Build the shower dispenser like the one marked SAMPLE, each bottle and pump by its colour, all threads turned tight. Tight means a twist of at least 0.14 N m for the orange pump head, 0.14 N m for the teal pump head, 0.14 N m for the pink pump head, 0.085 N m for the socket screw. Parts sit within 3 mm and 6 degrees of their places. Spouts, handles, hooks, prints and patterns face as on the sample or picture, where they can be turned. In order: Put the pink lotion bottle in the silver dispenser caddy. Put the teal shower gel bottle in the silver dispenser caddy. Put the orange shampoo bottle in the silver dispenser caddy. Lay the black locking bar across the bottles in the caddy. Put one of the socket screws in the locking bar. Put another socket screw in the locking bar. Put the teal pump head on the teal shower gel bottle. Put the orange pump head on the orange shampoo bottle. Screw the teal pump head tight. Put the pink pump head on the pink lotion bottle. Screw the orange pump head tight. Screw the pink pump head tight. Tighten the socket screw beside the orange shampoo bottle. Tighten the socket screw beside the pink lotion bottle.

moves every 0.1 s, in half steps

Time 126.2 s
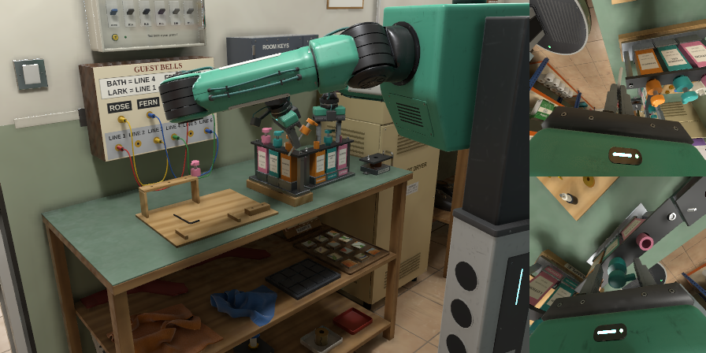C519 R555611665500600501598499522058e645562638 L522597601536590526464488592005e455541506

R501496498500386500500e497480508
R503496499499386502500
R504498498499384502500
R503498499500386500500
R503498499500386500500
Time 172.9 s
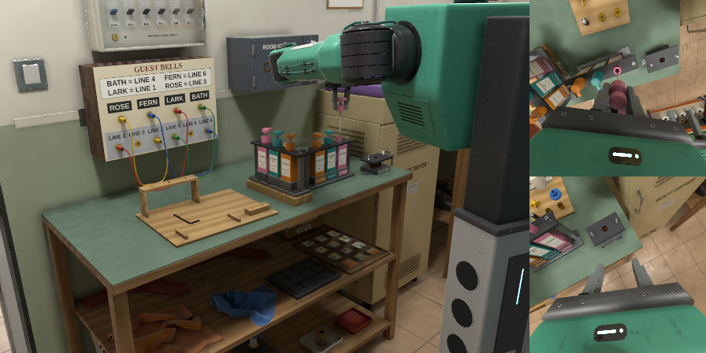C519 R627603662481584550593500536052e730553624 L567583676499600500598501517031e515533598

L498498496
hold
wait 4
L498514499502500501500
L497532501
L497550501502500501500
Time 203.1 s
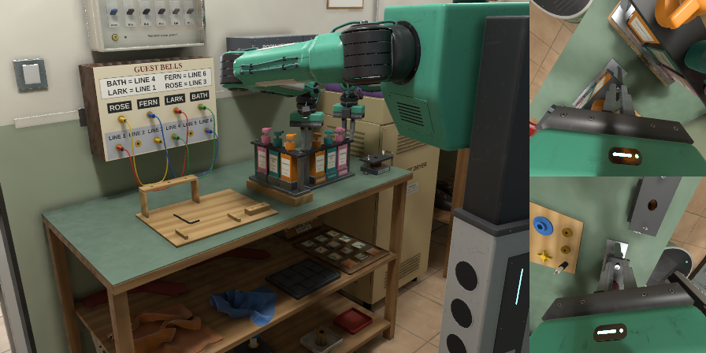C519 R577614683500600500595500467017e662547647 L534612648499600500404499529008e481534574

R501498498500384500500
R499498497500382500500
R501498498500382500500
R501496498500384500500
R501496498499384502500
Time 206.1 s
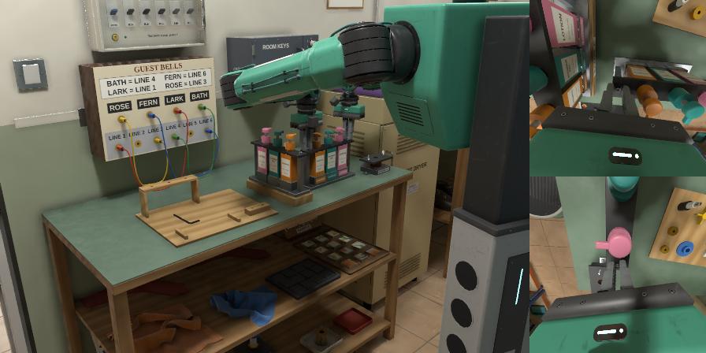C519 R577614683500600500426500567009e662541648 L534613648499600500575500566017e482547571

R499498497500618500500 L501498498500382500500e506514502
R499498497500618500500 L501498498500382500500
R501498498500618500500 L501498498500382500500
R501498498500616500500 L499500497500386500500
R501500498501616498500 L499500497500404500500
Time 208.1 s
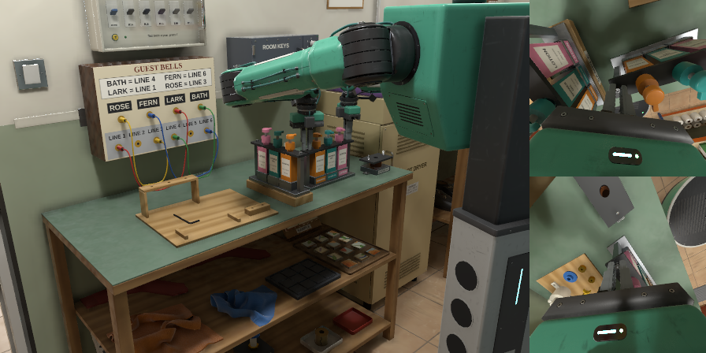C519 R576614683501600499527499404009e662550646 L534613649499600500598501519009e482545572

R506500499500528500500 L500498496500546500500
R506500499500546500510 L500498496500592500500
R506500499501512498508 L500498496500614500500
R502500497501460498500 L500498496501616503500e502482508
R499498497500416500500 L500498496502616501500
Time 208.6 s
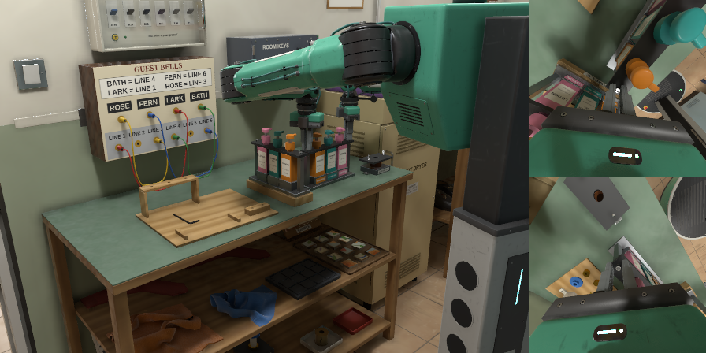C519 R577614683501600500522500402017e662551646 L534613649499600500585501448009e481542572

R499496497499392502500 L500500496500618500500
R499496497499384502500 L500500496500618500500
R499498497502384501500 L500500496499616502500
R501498498502384501500 L498500496499616502500
R501496498500384500500 L498500496500616500500
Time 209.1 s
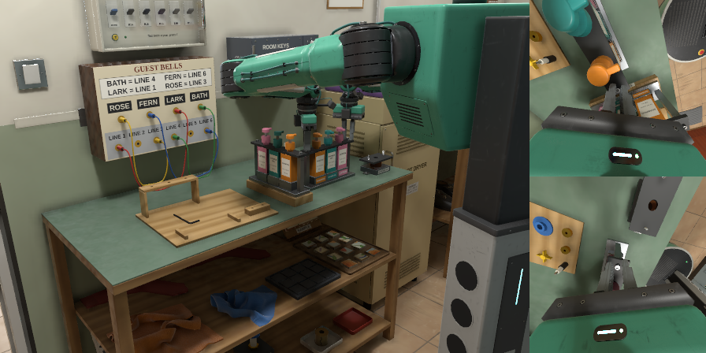C519 R577614683500600500595500467017e662548647 L534613648499600500496500400009e481539573

R501498498500384500500 L499500497500616500500
R499498497500384500500 L499500497500616500500
R501498498500382500500 L499500497502618501500e503484507
R501498498499382502500 L499500497502618501500
R501498498499382502500 L499500497502618501500
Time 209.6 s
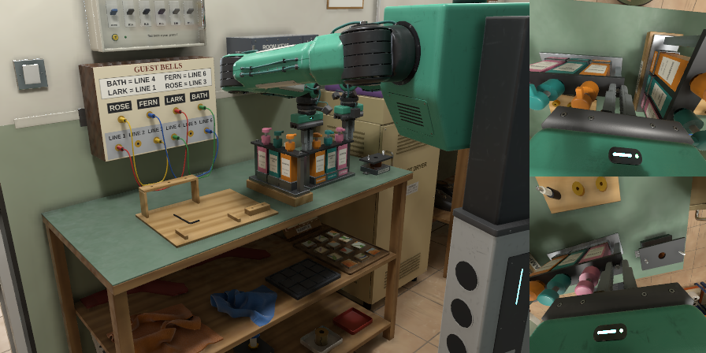C519 R577614683501600500575500566017e662544648 L534613648499600500411500454009e481536574

R501498498500384500500 L499500497499612502500
R501496498500384500500 L501500498499598502500
R501498498500384500500 L501500498500572500510
R501498498499382502500 L501500498500516500508
R501498498499384502500 L501498498500458500500
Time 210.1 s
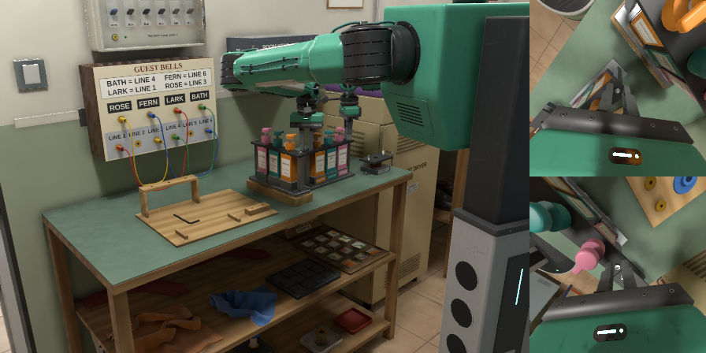C519 R576614683501600500479500598017e662542648 L534613648499600500402499521017e481535574

R501498498500384500500 L501496498500416500500
R502498497500382500500 L501498498500394500500
R500496496500382500500 L501498498500384500500
R501498498499384502500 L501498498500382500500
R501498498499382502500 L501498498500382500500
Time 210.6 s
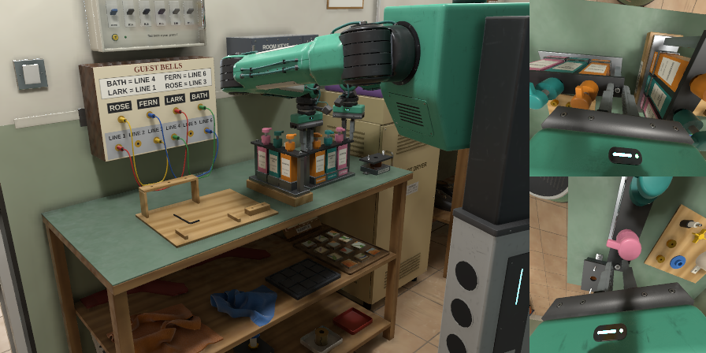C519 R576614683500600500405500530017e662540648 L534613648499600500424499435017e481537574

R501498498500384500500 L501498498500384500500
R501496498500382500500 L501498498500384500500
R501498498500386500500 L501498498499384502500
R501498498500402500500 L501498498500382500500
R501498498500428500483 L502498497500382500500e503508502
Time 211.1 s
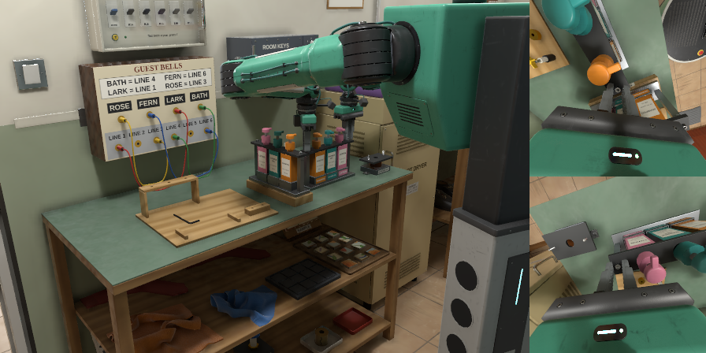C519 R577614683501600499423500436017e661539649 L534613648499600500518500402017e481540573

R501498498500484500500 L500498496500382500500
R502498497500540500500 L501496498500382500500
R502498497500584500500 L501498498500382500500
R502498497500606500500 L501498498500384500500
R502498497500616500500 L501498498500384500500
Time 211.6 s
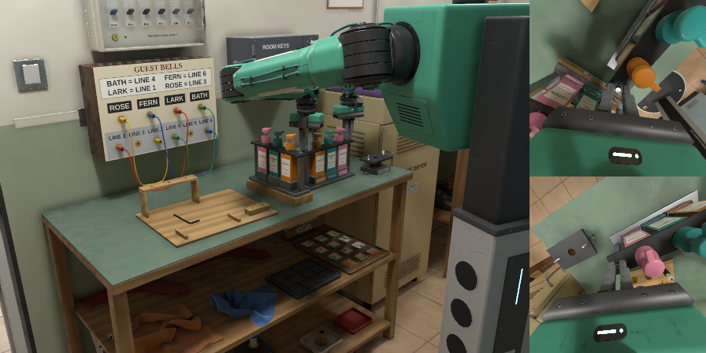C519 R576614683500600499405500468009e661539649 L534613648499600500595501468017e481543572

R502498497500618500500 L501498498500382500500
R502498497501618498500 L501498498500382500500
R502498497501616498500 L501498498500384500500
R501500498500618500500 L502498497500382500500
R501500498500618500500 L501498498500382500500
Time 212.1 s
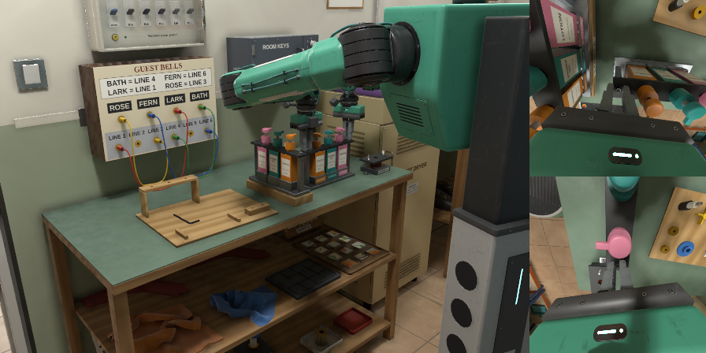C519 R577614683501600500426501567008e662541648 L534613648500600501575500567017e482547571

R501500498500618500500 L501498498500382500500
R501500498500616500500 L501500498498384499500
R501500498500616500500 L501498498498384499500e508512503
R501500498500618500500 L500498500499386502500
R501500498501618498500 L500498500499402502500
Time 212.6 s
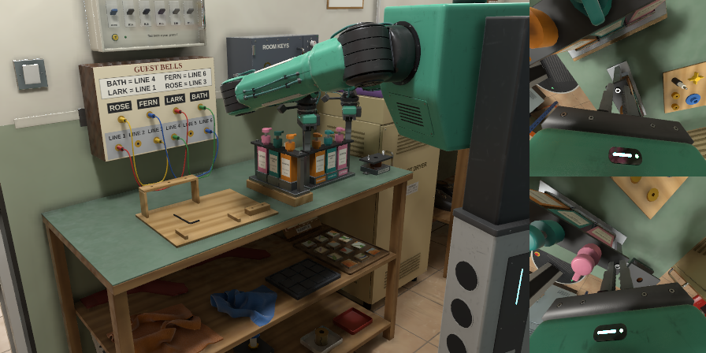C519 R577614683500600499522501597008e662543648 L534613648499600500479500598017e483551570

R500500500501616498500 L501500498500428500483
R500500500503616499500 L499498497500484500500
R500500500503618499500 L499498497500540500500
R500500500502618501500 L501498498500584500500
R502500501500618500500 L501500498500608500500
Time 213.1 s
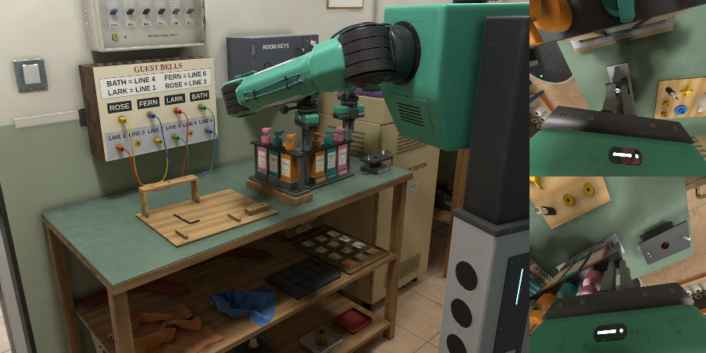C519 R577614683501600500596500529008e662546647 L534613648499600500479500598009e483551570

R502500501500618500500 L501500498500618500500
R503500499501618498500 L499500497502616501500
R503500499501618498500 L500500496502616501500
R503500499501616498500 L500500496500618500500
R503500499501616498500 L500500496500618500500
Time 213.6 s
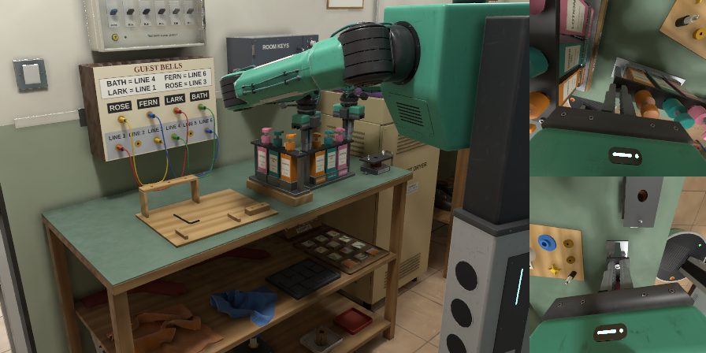C519 R576614683500600499572499430008e662549646 L534613648499600501575500566009e482547571

R504500500501614498500 L500500496500616500500e500482507
R504500500501600498500 L500500496499618502500
R506500499501572498510 L500500496499616502500
R506500499501516498509 L500500496500616500500
R504500498500460500500 L500500496500618500500
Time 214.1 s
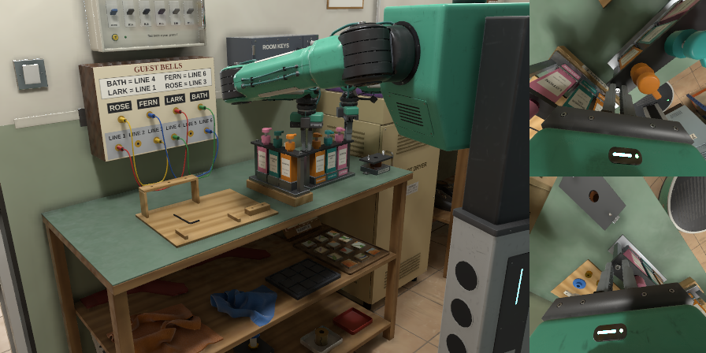C519 R577614683501600500511500401018e662551646 L534613648500600500595500467009e482543572

R501500498500416500500 L500500496500618500500
R499500497500394500500 L500500496500618500500
R499500497500384500500 L500500496500616500500
R499500497500382500500 L500500496502618501500e501486506
R499498497500382500500 L499500497502616501500
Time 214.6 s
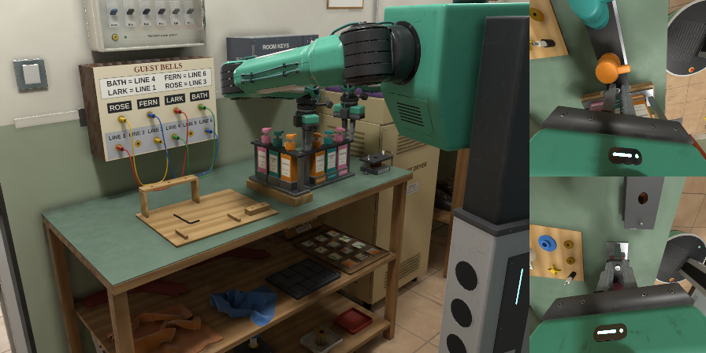C519 R577614684501600500585500448018e662548647 L534613648499600500517500402009e481540573

R500498496499382502500 L499500497500616500500
R500500496500384500500 L499500497499616502500
R501498498500384500500 L499500497499618502500
R501498498500382500500 L499500497500618500500
R501498498500382500500 L499500497500616500500
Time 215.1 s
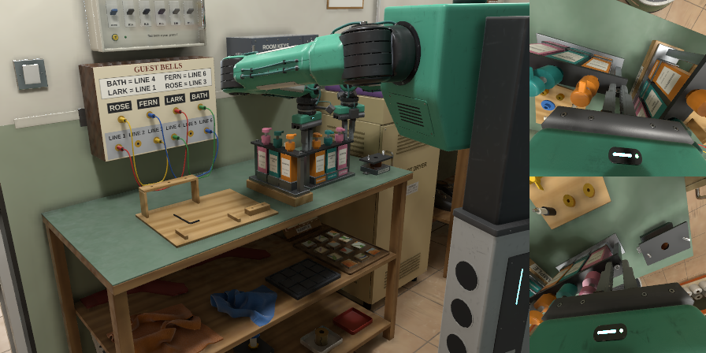C519 R577614683500600500587500549017e662545647 L534613648499600500423499437009e481537574

R501498498500382500500 L499500497502616501500
R501498498500382500500 L499500497502614501500
R501498498500384500500 L499500497500598500500e506492509
R501498498500384500500 L499500497499572502510
R501498498500382500500 L501500498500516500508
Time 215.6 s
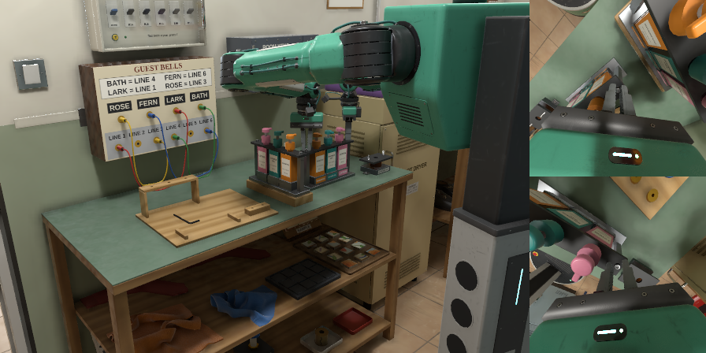C519 R577614683500600500501500600017e662543648 L534613648499600500402499521017e481535574

R501498498500382500500 L501498498500460500500
R501498498500382500500 L501498498500416500500
R501498498500382500500 L502498497500394500500
R501498498500384500500 L502498497500386500500
R502498497500392500500 L501496498500392500500
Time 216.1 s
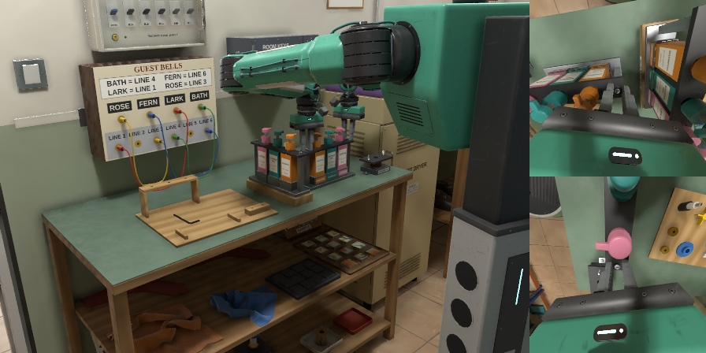C519 R577614683500600500413500549017e662541648 L534613648499600500411499454017e481537574

R502498497500430500500 L501498498500428500500
R501498498500472500500
L501498498500496500500
hold
R501498498500494500500 L501498498500492500500
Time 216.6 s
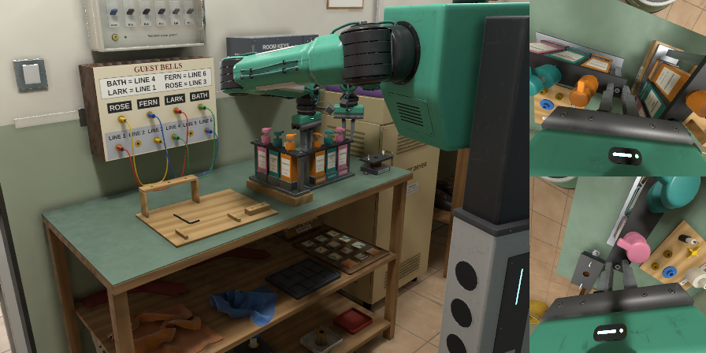C519 R577614683500600500402500520017e662540649 L534613648499600500431499428017e481537573

R501498498500454500500 L501498498500454500500
R501498498500410500500 L501498498500412500500
R501498498500388500500 L501498498500390500500
R502498497500388500500 L501498498500384500500e503506502
R502498497500404500500 L501498498500382500500
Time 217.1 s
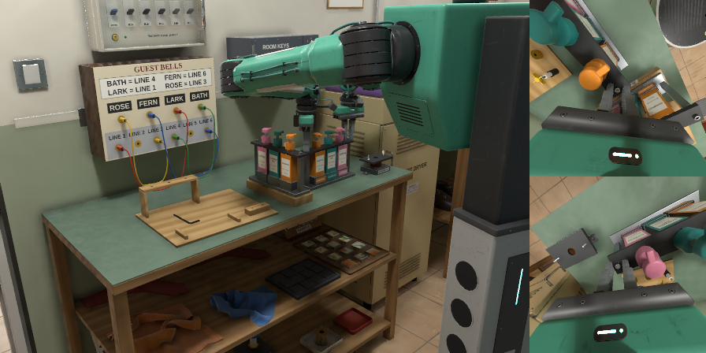C519 R577614683500600500414500450017e661539649 L534613648499600500497500400017e481539573

R502498497500428500482 L501498498500382500500
R501498498500484500500 L501498498500384500500
R501498498500540500500 L501498498500382500500
R501498498500584500500 L501498498500382500500
R501498498500606500500 L501498498500384500500
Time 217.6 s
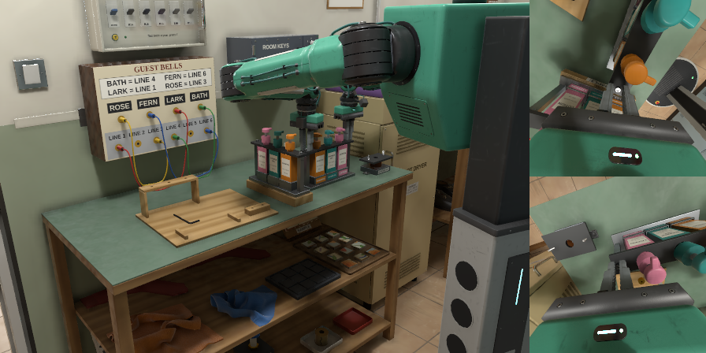C519 R577614683500600500413500450008e662539649 L534613648499600500586501449017e481542572

R501498498500616500500 L502500497500382500500
R501498498500616500500 L502498497500384500500
R501498498500616500500 L501498498500384500500
R501498498500616500500 L500498500500384500500
R501498498500618500500 L501500498498382499500
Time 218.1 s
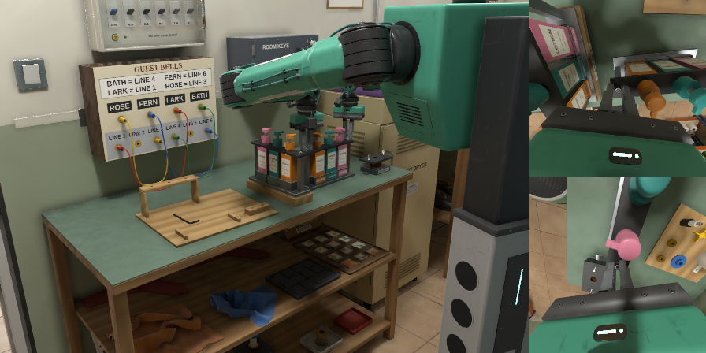C519 R577614683500600500414500551008e662541648 L534613648499600500587501550017e482546571

R501498498500616500500 L501498498500384500500e506512502
R501500498500616500500 L501498498500384500500
R501500498500616500500 L501498498500384500500
R501500498500616500500 L501498498500384500500
R501500498500618500500 L501498498500386500500
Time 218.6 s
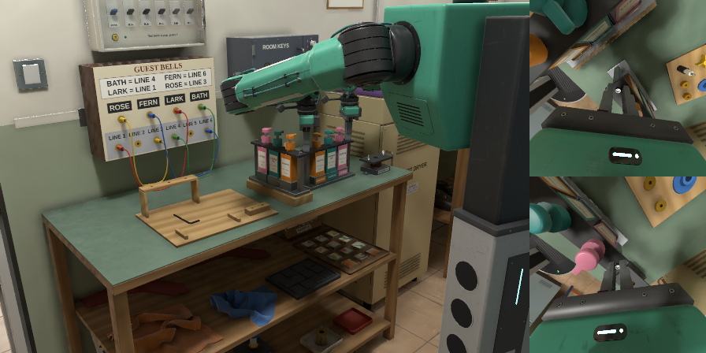C519 R576614683500600500501500600008e662543648 L534613648499600501499499600017e483550570

R501500498500618500500 L501498498498402499500
R503500499500618500500 L501498498500428500483
R503500499500618500500 L501500498500484500500
R503500499500618500500 L501500498500540500500
R503500499501618498500 L501500498500584500500
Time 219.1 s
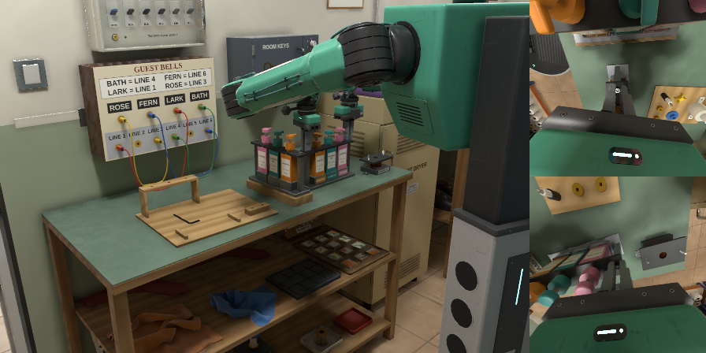C519 R576614683500600500588500548008e662545647 L534613648499600500464499593009e483552570

R501500498501616498500 L501500498500606500500
R501500498500616500500 L501500498500614500500e499478509
R503500499500616500500 L502500497502616501500
R503502499500616500500 L502500497502618501500
R503502499501618498500 L502500497500618500500
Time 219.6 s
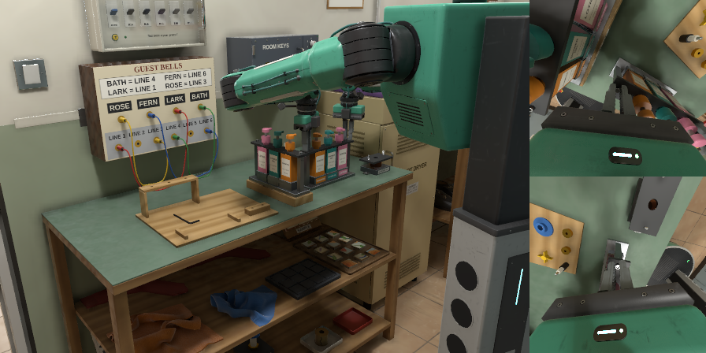C519 R576614683500600500585500447008e662548647 L534613648499600501560500580009e482547571

R503502499499618497500 L500500496499616502500
R504502498500614500500 L500500496499616502500
R504502498500598500500 L500500496500618500500
R504502498500572500510 L500500496500618500500
R503502499499516497509 L500500496500618500500
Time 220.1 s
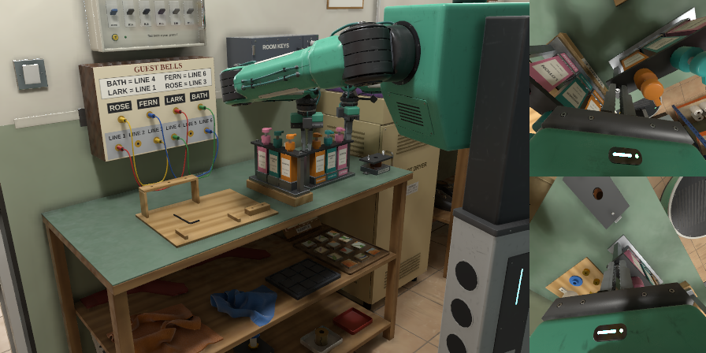C519 R576614683500600500511500401014e662551646 L534613649500600501599500487009e482544572

R501502498498458499500 L500500496499616502500
R501502498500412500500 L500500496499618502500e504482509
R500502496500388500500 L500500496500618500500
R500502496500378500500 L500500496500618500500
R499502494500376500500 L500500496500618500500
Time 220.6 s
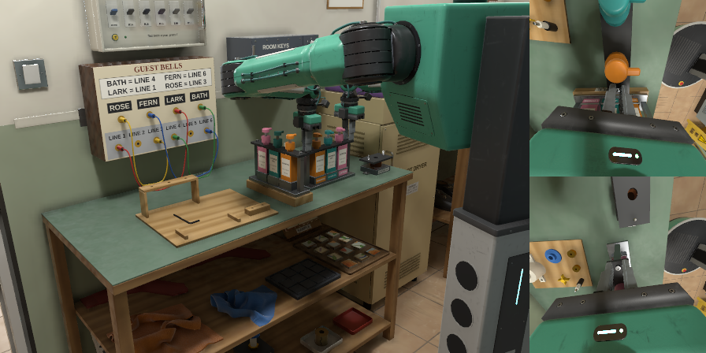C519 R577614684501600500574500433018e662549646 L534613648499600500538500407009e481540573

R499502494499376502500 L499500497500616500500
R499502494498376499500 L499500497500618500500
R499502494500376500500 L499500497502618501500
R498502496500376500500 L499500497502616501500
R500502496500376500500 L499500497500616500500
